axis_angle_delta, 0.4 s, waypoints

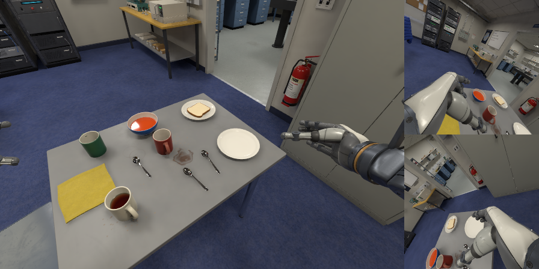R 468 -155 340, 49 80 -34, 75 -59 -30, 96, tips 15 -12 123, 21 106 124, 4 106 125, -13 107 122, -28 104 102. L 303 448 366, 72 -55 -42, -65 -75 -13, 71, tips 15 12 123, 15 -105 124, 6 -44 76, -10 -40 67, -21 -39 62. Camera 121 14 625, 71 12 -69, 17 -99 0

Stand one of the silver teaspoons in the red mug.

right position: 0.0 0.0 0.0
left position: 2.1 -1.5 -3.5; rotation: 0.27 0.33 -0.90 13.0; gripper: 4.2; thumb: 0.0 -2.0 -0.5; index: -0.1 2.2 -1.0; middle: 0.0 0.0 -0.2; ring: 0.0 0.0 -0.1; little: 0.0 0.0 -0.2
